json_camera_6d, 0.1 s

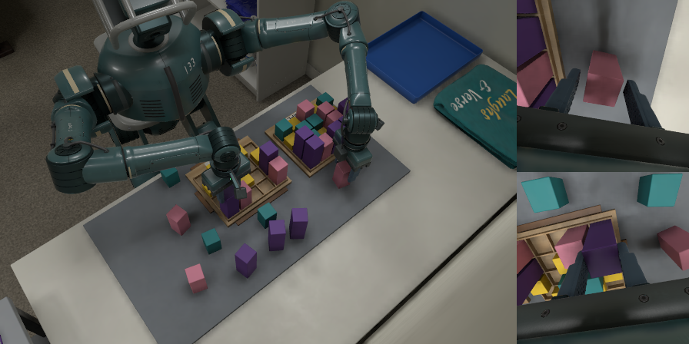R -76 54 1083, -1 54 84, -78 52 -34, 37. L 240 -10 1178, -1 54 84, 42 77 -49, 57. Base. Camera 1075, 1 -53 -85
{"right": {"position": [-0.076, 0.054, 1.083], "rotation": [0.623, 0.664, -0.414, -0.782, 0.521, -0.342], "gripper": 0.037}, "left": {"position": [0.240, -0.010, 1.178], "rotation": [0.908, -0.349, 0.232, 0.419, 0.768, -0.485], "gripper": 0.057}, "base": [0.000, 0.000, 0.000]}

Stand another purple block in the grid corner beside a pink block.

{"right": {"position": [-0.076, 0.057, 1.088], "rotation": [0.623, 0.663, -0.414, -0.782, 0.521, -0.343], "gripper": 0.000}, "left": {"position": [0.240, -0.007, 1.183], "rotation": [0.908, -0.349, 0.231, 0.419, 0.768, -0.485], "gripper": 0.057}, "base": [0.000, 0.000, 0.000]}
